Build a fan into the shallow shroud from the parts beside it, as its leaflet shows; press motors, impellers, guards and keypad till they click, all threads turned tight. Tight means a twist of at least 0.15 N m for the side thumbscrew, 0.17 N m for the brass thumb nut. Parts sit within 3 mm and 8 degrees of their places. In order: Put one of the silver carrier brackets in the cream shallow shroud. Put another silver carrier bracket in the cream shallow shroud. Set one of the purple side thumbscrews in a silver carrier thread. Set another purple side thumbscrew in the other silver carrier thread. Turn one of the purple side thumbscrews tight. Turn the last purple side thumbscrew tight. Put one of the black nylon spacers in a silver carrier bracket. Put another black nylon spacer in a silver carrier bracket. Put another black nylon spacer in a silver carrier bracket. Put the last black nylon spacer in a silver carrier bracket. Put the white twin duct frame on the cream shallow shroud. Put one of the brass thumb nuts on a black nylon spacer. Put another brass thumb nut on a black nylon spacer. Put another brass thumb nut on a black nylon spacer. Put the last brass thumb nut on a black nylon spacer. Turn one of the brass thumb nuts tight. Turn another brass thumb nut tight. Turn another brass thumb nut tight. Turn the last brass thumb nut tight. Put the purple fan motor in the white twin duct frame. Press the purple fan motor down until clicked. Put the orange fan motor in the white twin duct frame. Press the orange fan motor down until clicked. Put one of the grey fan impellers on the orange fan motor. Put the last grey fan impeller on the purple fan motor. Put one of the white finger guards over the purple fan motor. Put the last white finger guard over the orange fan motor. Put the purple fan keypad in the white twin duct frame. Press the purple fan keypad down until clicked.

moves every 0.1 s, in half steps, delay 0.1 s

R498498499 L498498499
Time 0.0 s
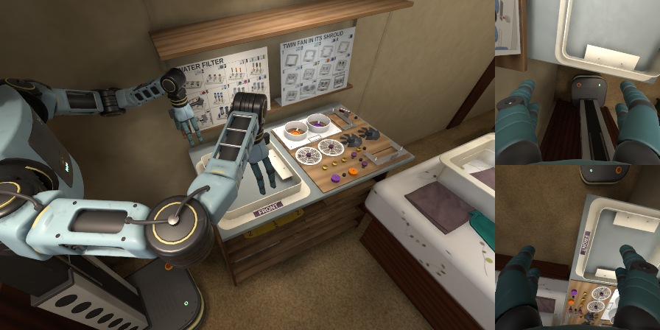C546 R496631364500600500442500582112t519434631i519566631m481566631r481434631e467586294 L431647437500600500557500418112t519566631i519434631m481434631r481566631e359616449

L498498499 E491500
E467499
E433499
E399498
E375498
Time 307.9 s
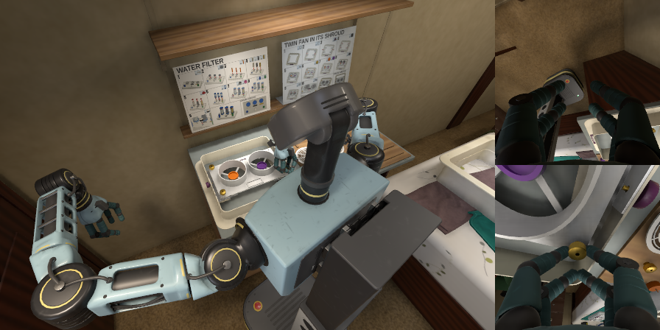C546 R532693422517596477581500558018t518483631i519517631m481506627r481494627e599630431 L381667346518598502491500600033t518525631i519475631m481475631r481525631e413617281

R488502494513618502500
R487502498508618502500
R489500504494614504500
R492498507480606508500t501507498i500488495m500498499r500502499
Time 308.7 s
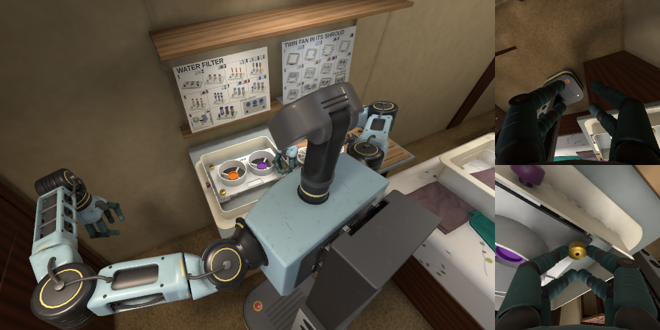C546 R527693423481594473581500442020t518482631i519518631m481507628r481493628e613631424 L381667346518598502491500600033t518525631i519475631m481475631r481525631e413617281

R500500500496514503500t500494500i500505500m500511502r500490502
R500500500499508502500t500497500i500503500m500512503r500489503
Rm500510503r500490503
R503498499500498500500m500506502r500493502
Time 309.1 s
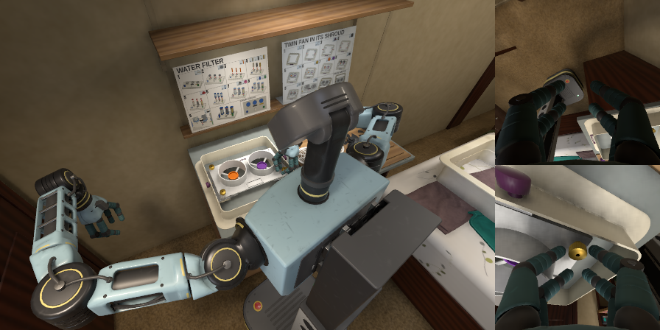C546 R527693423475593472573500432031t518476631i519523631m481516629r481484629e615631422 L381667346518598502491500600033t518525631i519475631m481475631r481525631e413617281

Rm500504501
hold
hold
R501478498r500499500
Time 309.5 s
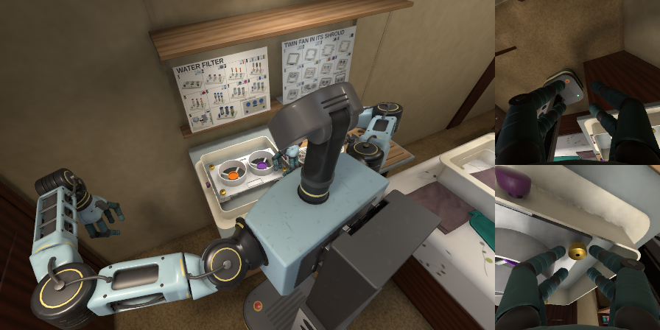C546 R527693423475593472574499432031t518476631i519523631m481522631r481478631e615631422 L381667346518598502491500600033t518525631i519475631m481475631r481525631e413617281

R504454497t501499500i500501500m500502500r500498500
R513426500500502500500
R531414505500504500500
R563418512501510498500r500499500
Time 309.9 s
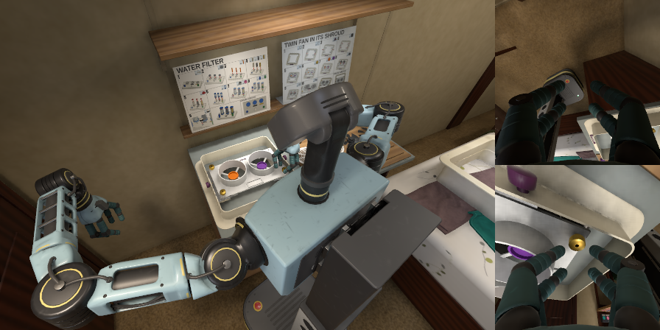C546 R527687423475593472574500432032t519476631i519524631m481524631r481476631e616629422 L381667346518598501491500600033t518525631i519475631m481475631r481525631e413617281

R595436517501514498500
R622464521502520496500
R637492527502522496500
R641520527502522496500e574504390 Le498500504
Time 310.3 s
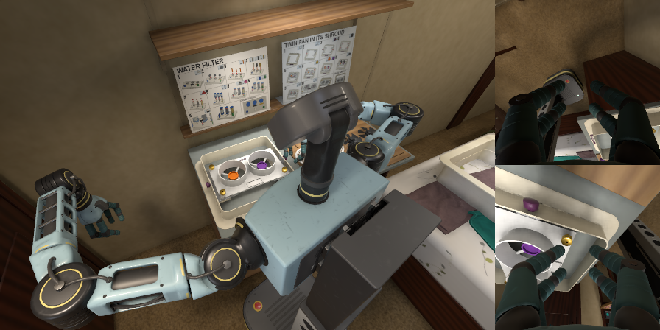C546 R540675426473593475568500427033t519475631i519524631m481524631r481476631e627627412 L381667346518598502491500600033t518525631i519475631m481475631r481525631e413617281

R637540527502522496500
R623556522501518498500
R607564519501514498500
R582562515
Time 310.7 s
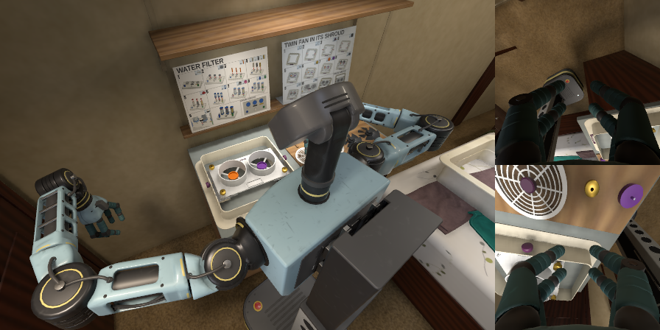C546 R563680431471593479559500419033t519475631i519524631m481524631r481476631e638627394 L381667346518598502491500600033t518525631i519475631m481475631r481525631e413617281

R560554510502504496500
R535536506
R517518502
hold
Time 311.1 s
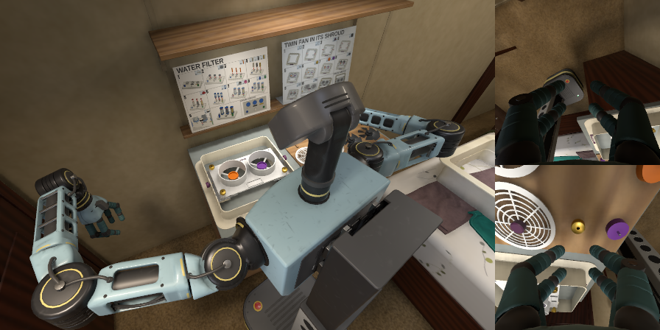C546 R574689434471594481556500417033t519475631i519524631m481524631r481476631e640627387 L381667346518598502491500600033t518525631i519475631m481475631r481525631e413617281

hold
hold
hold
R501516498
R501534498
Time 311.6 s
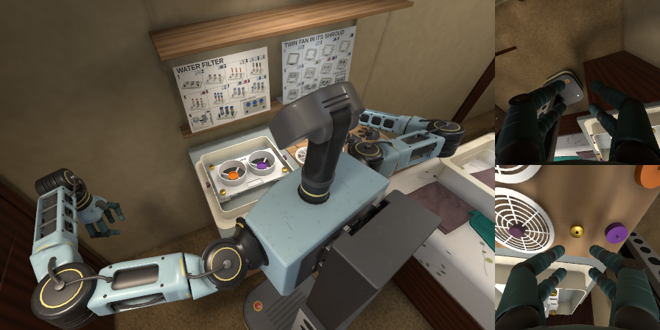C546 R575690434472594481555500417033t519475631i519524631m481524631r481476631e640627387 L381667346518598502491500600033t518525631i519475631m481475631r481525631e413617281

R501552498e498504513
R500558500t500505500i500494500m500495500r500505500e497506514
R500552500
R501540498t500505500i500494500m500495500
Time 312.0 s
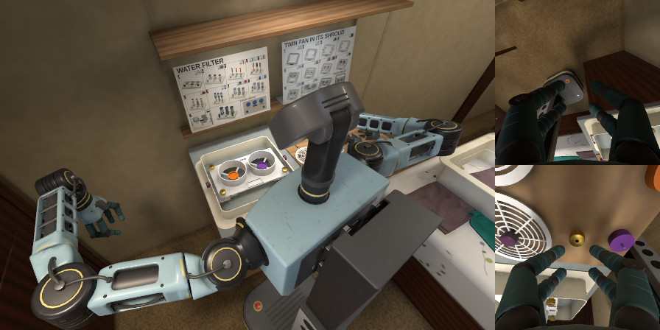C546 R575697433472594481556500417031t519476631i519523631m481524631r481476631e640627389 L381667346518598502491500600033t518525631i519475631m481475631r481525631e413617281

R501522498t500505500i500495500m500495500r500505500
Rt500505500m500495500r500505500
Rt500502500i500496499m500498500r500502500
Rt500505498i500490496m500493498r500506498
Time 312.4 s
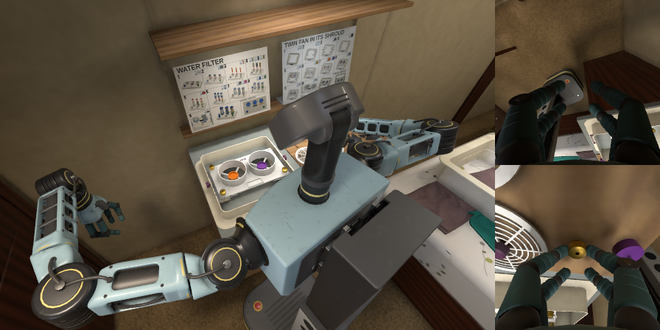C546 R575703434472594481556500417020t519482632i519518632m481517631r481483631e639627390 L381667346518598502491500600033t518525631i519475631m481475631r481525631e413617281

Rt500508496i500483493m500488495r500511495
Rt500510495i500482492m500487494r500513494
R500488500t500512496i500481493m500489496r500511496
R497466501502496501500i500482493m500494498r500506498
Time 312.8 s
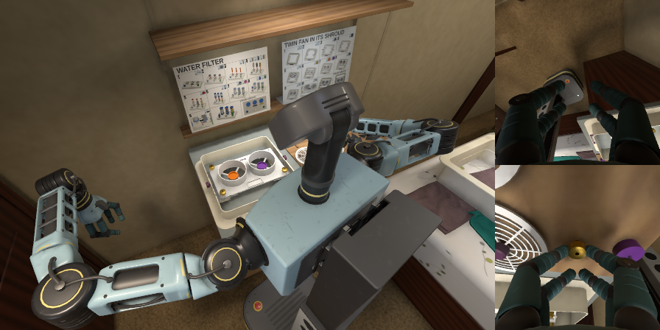C546 R575703434472594481555500417018t519483630i519517631m481507627r481492627e639627390 L381667346518598501491500600033t518525631i519475631m481475631r481525631e413617281

R486448506508482502500
R470442514516460499500m500496498
R454448524523436498500
R443456529529418497500
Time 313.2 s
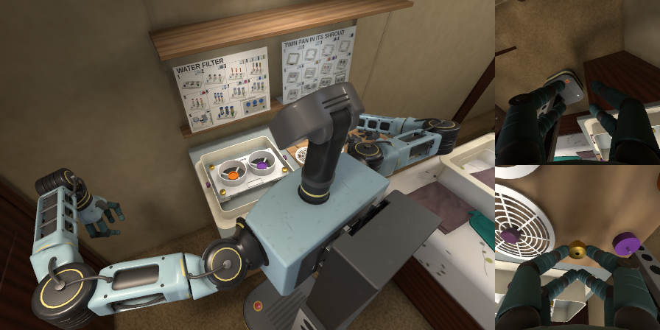C546 R573696435473595482563504422018t519483631i519517631m481506627r481493627e639627391 L381667346518598502491500600033t518525631i519475631m481475631r481525631e413617281

R439466532531410496500
R439472532531406496500
R439478532528404494500
R439482532527402491500
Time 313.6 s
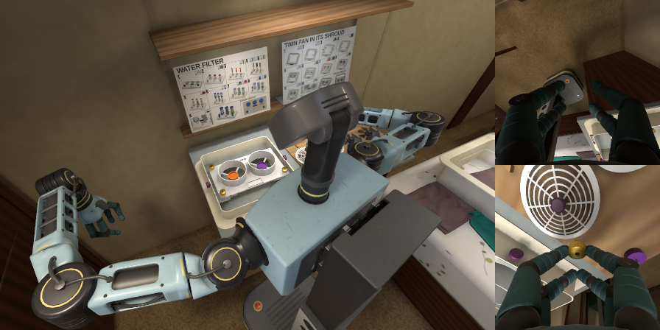C546 R563690440483598488592512463018t519483631i519517631m481506627r481493627e634627402 L381667346518598501491500600033t518525631i519475631m481475631r481525631e413617281

R437484531523402489500
R437488531522402488500
R437488531518402487500e432498568 Le499502502
R440490530514402485500e431496566
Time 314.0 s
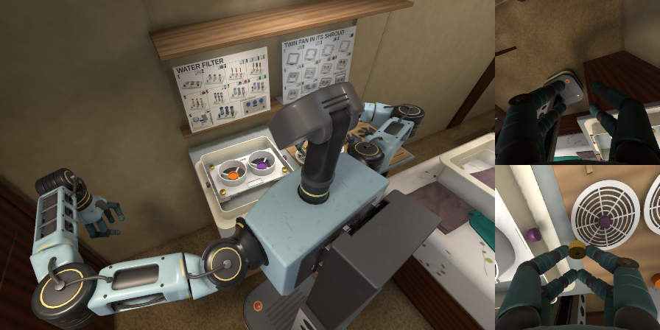C546 R552687446494600495597507521018t519483631i519517631m481506627r481493627e624628414 L381667346518598501491500600033t518525631i519475631m481475631r481525631e413617281

R439490532513402484500e425494560
R439494532509402482500e423496555
R439494532508402479500e419494549
R440496530505402478500e415492544
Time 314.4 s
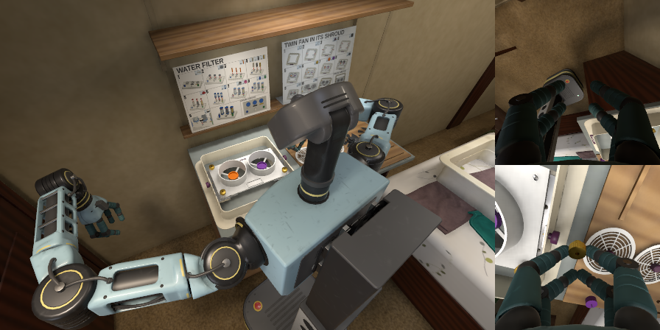C546 R542686452504600502570496571018t519483631i519517631m481506627r481493627e612627425 L381667346518598502491500600033t518525631i519475631m481475631r481525631e413618281

R439496532503402477500
R439498532499402475500
R439498532496402473500
R439500532494404472500
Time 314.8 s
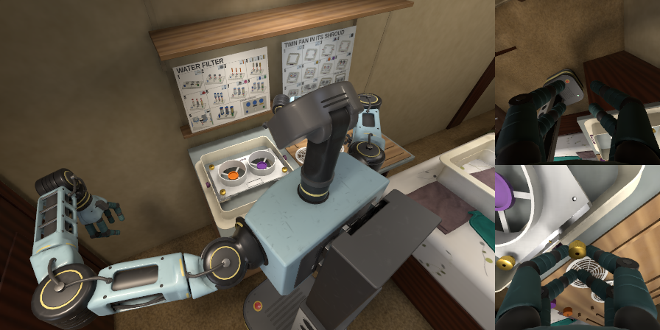C546 R532685457515598509519488598018t519483631i519517631m481506627r481493627e597626432 L381667346518598502491500600033t518525631i519475631m481475631r481525631e413618281

R443502529492410471500
R446504527493418474500
R458510521493436478500
R469520516494454486500
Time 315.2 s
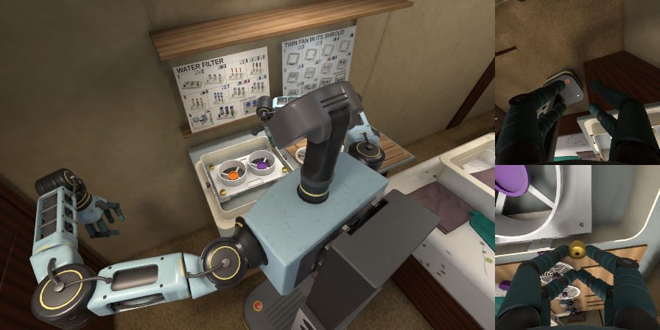C546 R521685463526595515465495593018t519483631i519517631m481506627r481493627e582626435 L381667346518598502491500600033t518525631i519475631m481475631r481525631e413618280

R484524510497474492500
R494518504
hold
hold
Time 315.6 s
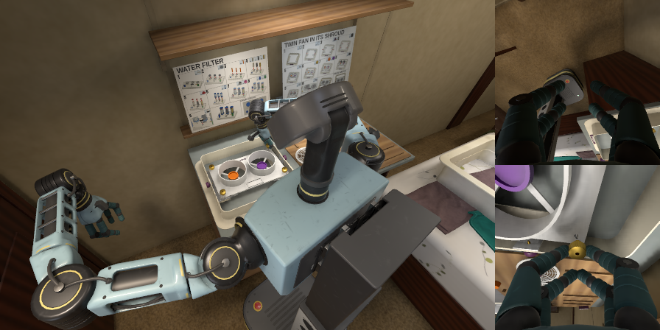C546 R517689465529594518446500584018t519483631i519517631m481506627r481493627e575627435 L380667346518598502491500600033t518525631i519475631m481475631r481525631e413618280

hold
R503498499500500500500
hold
R503502499
R504510497
R502514496
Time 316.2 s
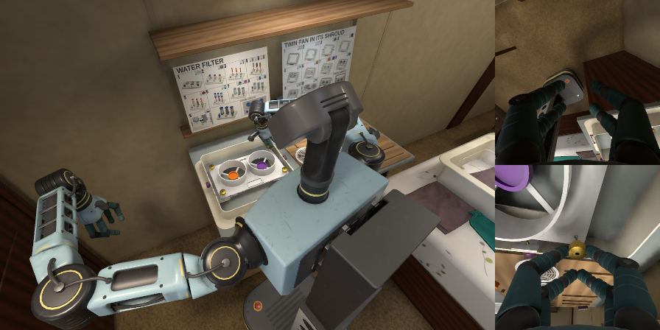C546 R517689465529594519446500584018t519483631i519517631m481506627r481493627e575627435 L381667346518598502491500600033t518525631i519475631m481475631r481525631e413618280

R502516496t500510497i500483494m500497499r500503499
R501512498
R503512499
R503508499
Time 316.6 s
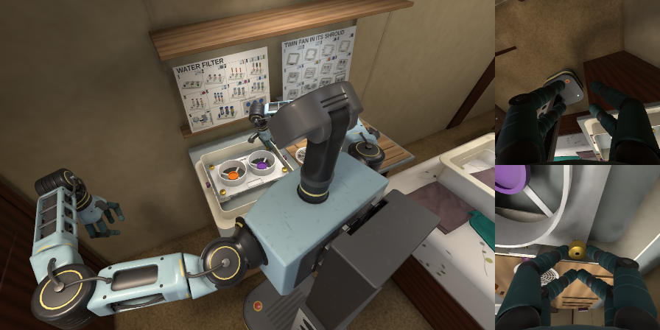C546 R517692465529594519446500584018t519483631i519517631m481506627r481493627e575628435 L381667346518598502491500600033t518525631i519475631m481475631r481525631e413618280

hold
R503502499
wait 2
R503502499500504500500
R504502497500512500500
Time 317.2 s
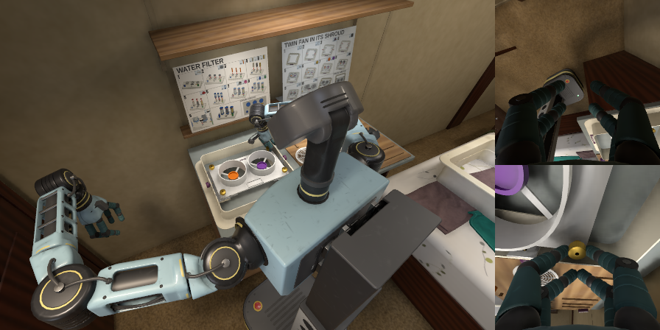C546 R517693465529594519446500584018t519483631i519517631m481506628r481493627e575628435 L381667346518598502491500600033t518525631i519475631m481475631r481525631e413618281

R504502496498532504500
R507502495496554507500
R509502491495586515500
R509502487495612518500e507510499
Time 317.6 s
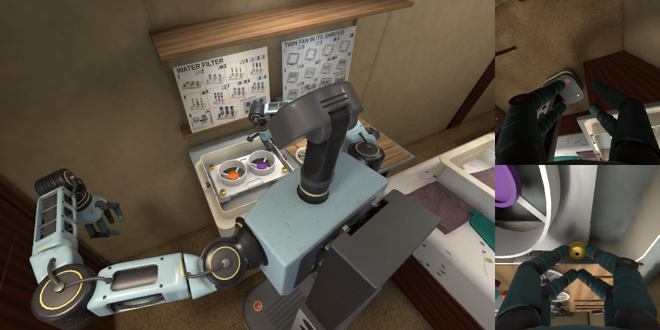C546 R517693464529595512464500593018t519483631i519517631m481506628r481493627e574629435 L381667346518598502491500600033t518525631i519475631m481475631r481525631e413618281

R504502484498632508500e491510500
R499500484496634491500t500508498i500487496m500498499r500503499e464508500 Le500494504
R495498488491618478500t500503500i500496499m500499500r500501500
R493498492488594476500t500499500i500501500m500501500r500499500
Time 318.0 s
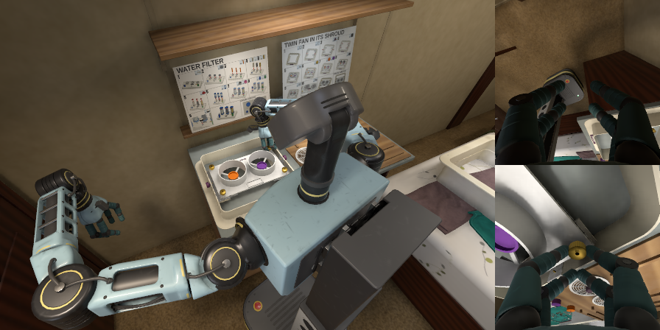C546 R518693461527596489535501594018t519483631i519517631m481506628r481493628e573630435 L381667346518598502491500600033t518525631i519475631m481475631r481525631e413618280

R496500496489562481500t500497500i500503500m500503500r500497500
R499500497493536487500t500495499i500505499m500505500r500495500
R503500499496518494500t500494499i500505499m500511502r500489502
Rt500497500m500512503r500489503
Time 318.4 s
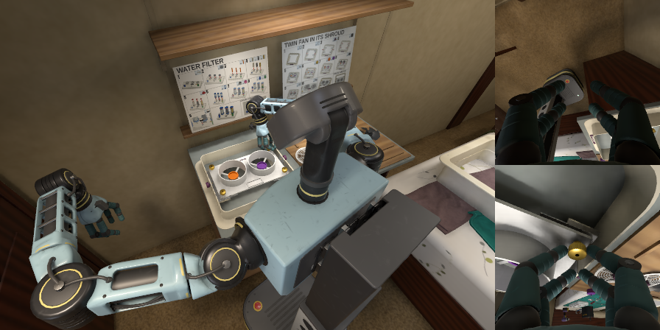C546 R517693460530591473566500575026t519478631i519521631m481510628r481489628e565632435 L380667346518598502491500600033t518525631i519475631m481475631r481525631e413617280

Ri500501500m500510502r500491502
R501498498502498501500t500501500m500507501r500494501
Rm500504501r500496501
R503498499
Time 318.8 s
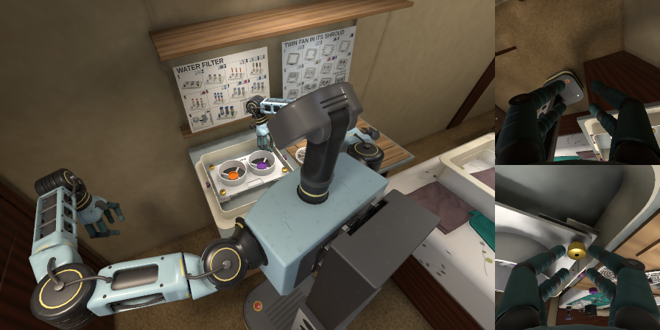C546 R517693460530591472568500574030t519477631i519523631m481521630r481479630e564632434 L381667346518598502491500600033t518525631i519475631m481475631r481525631e413617280

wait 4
R504500497
hold
hold
hold
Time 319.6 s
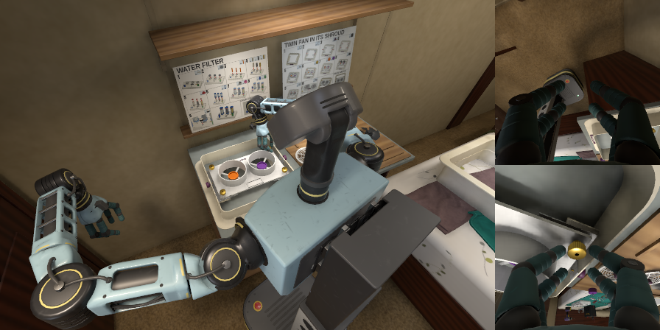C546 R517693460530591473567500574030t519477631i519523631m481523631r481477631e565632435 L381667346518598502491500600033t518525631i519475631m481475631r481525631e413617280

R503478499 L523502512500498500500t500499500i500501500m500501500r500499500
R503460499499496502500 L546504528500496500500t500494498i500508498m500509498r500491498
R504452502500484504500 L580508550502490501500t500499500i500501500m500501500r500499500
R504464502500468509500 L606510565503482499500
R504478504502446514500 L625512577505470498500t500502501m500497501r500502501
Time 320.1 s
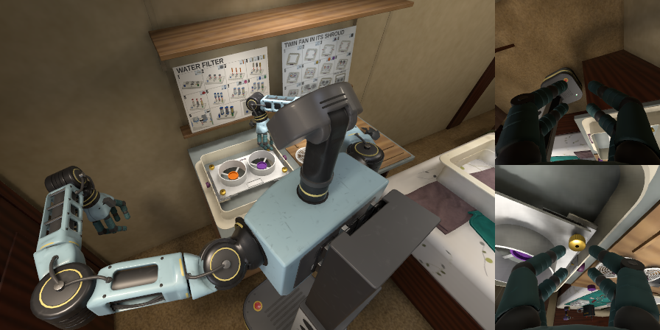C546 R517688460530592474565501576030t519477631i519523631m481523631r481477631e566630435 L386668350517598502488500599026t518521630i519479630m481479630r481521630e413617281

R504488506503426517500 L634512581506462496500
R503492508504412518500 L639514584509454496500e496486529
R504494506506406514500 L641514585509450496500e495480540
R504498506506404510500 L639514584510446494500e496478547
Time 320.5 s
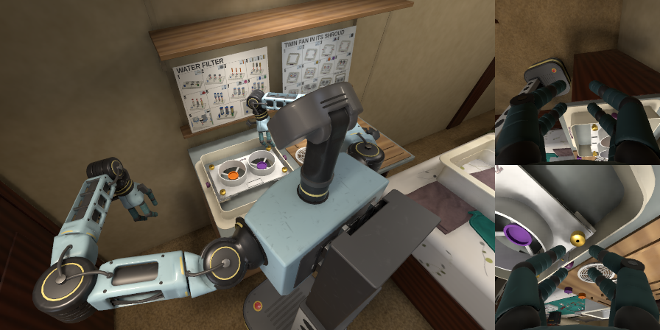C546 R517685462529595486532504595030t519477631i519523631m481523631r481477631e570628435 L407671364517598508469498595030t518523631i519477631m481477631r481523631e412616284

R504498506506402505500 L638516586511444492500e497476559
R501498507505402503500 L638518586513440488500
R501498507505404498500 L638520586512438486500
R502500505505412494500 L639524584513438484500
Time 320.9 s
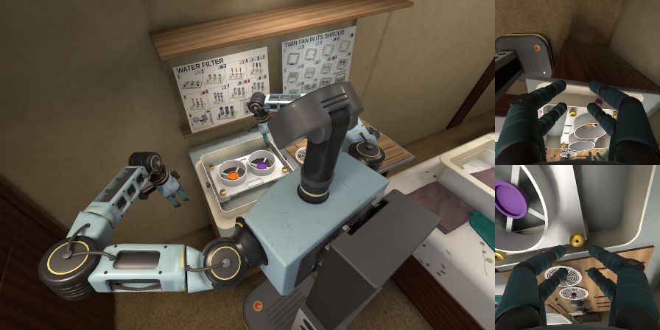C546 R517685464527596506476501597030t519477631i519523631m481523631r481477631e575626435 L430674379515597518441494580030t518523631i519477631m481477631r481523631e412612293

R502502505506420492500 L637528583514438482500
R503508504506438492500 L627534576514442482500e520480602
R503512504504456493500 L611538568511448483500e524484598
R502512501502476496500 L585546550509464487500e524494582
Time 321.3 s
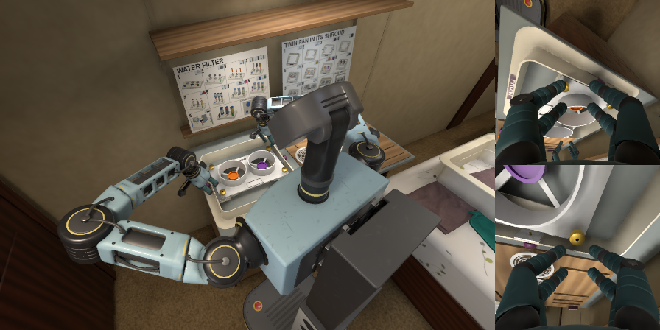C546 R517685465524595522433500575030t519477631i519523631m481523631r481477631e578625435 L452678394514594530416496554030t518523631i519477631m481477631r481523631e413609309

L557548533507476490500
L530536515
hold
hold
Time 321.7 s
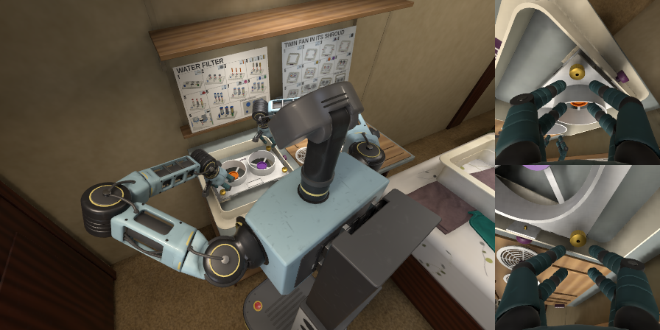C546 R517687466523594525426500567030t519477631i519523631m481523631r481477631e579626435 L464686401514592536408499538030t518523631i519477631m481477631r481523631e417608321

L501500498
hold
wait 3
R499498497 L498498499
hold
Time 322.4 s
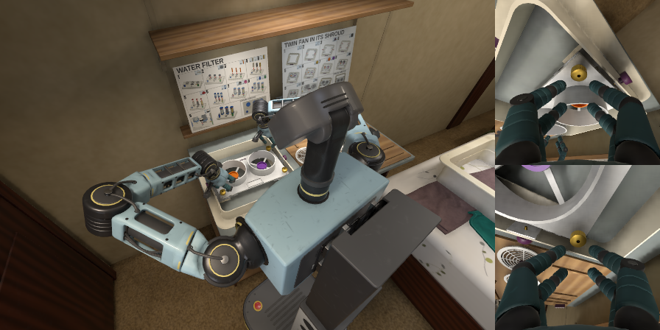C546 R517687466523594525426500567030t519477631i519523631m481523631r481477631e579626435 L464687401515592537407500538030t518523631i519477631m481477631r481523631e417609321

R499498497
hold
hold
R501514498 L500514496
R499528497t500504500i500495500m500495500r500505500 L500530496t500495500i500504500m500505500r500495500
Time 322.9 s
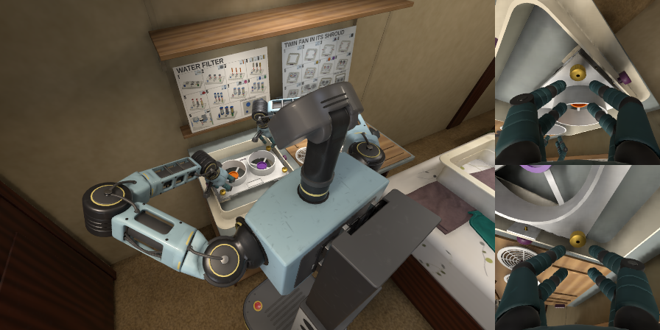C546 R517687465523594525426500567030t519477631i519523631m481523631r481477631e579626435 L464687401515592537407500538030t518523631i519477631m481477631r481523631e417609321

R499534497 L500536496
R499530497t500504500i500495500m500495500r500505500 L499532497t500495500i500504500m500505500r500495500
R501518498502502501500t500504500i500495500m500495500r500505500 L499518497500502500500t500495500i500504500m500505500r500495500
R502508496502508501500t500502500i500497499m500497499r500503499 L500508496501510498500t500499500i500504500r500497500
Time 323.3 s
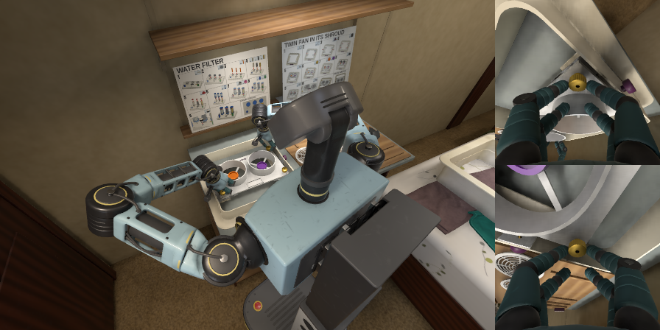C546 R517692465523594525426500567022t519481631i519519631m481518631r481482631e578628435 L463692401515592537407500538022t518519631i519481631m481481631r481518631e416611322

R503502495502524501500t500506498i500489496m500490496r500510496 L502500496506526496500t500497499i500504499m500504499r500495499
R505500494500544500500t500512495i500481492m500484493r500516493 L504498496510546494500t500491496i500512495m500511495r500489495
R506500492499570502500t500513494i500479490m500483492r500517492 L505498494513574491500t500486494i500518492m500518492r500482492
R507500490497592505500t500513495i500478491m500487495 L507496490513598488500t500486494i500519492m500516492r500484492
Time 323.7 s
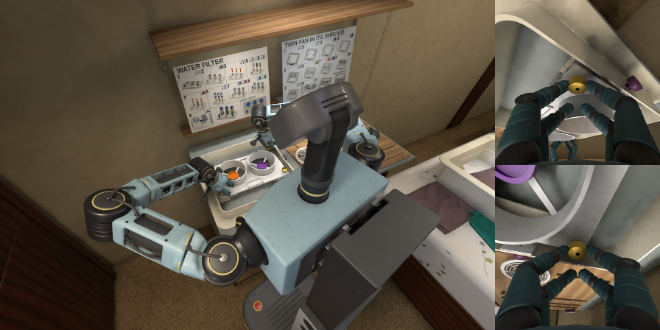C546 R517693465526594521438500578019t519483630i519518631m481507627r481493627e577628435 L464693401523590536415500553019t519517631i519483631m481489629r481510629e415613320

R506500488495610513500m500491496r500509496 L508496488505618494500t500485495i500520492m500511495r500489495
R505500485495622518500e500506500 L508498488500630504500t500486495
R502500483498628508500 L509500487495638522500e530516578
R497498483496630494500 L510502485497640537500e543492591
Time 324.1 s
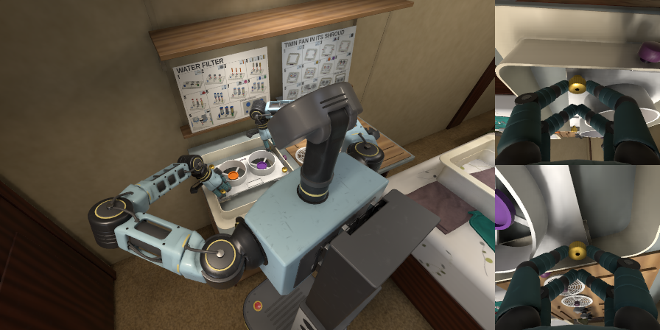C546 R518693463527596501497500600018t519483630i519517631m481506627r481494627e575630435 L465693399542589515467500594018t519516631i519483631m481494627r481505627e414621321

R492496485489630477500 L509504482505640547500e548478587
R488494489482630469500 L505506480512640547500e543474566
R488494492481630475500 L499504479516640535500e533478546
R488496492487628487500 L494502481512640520500
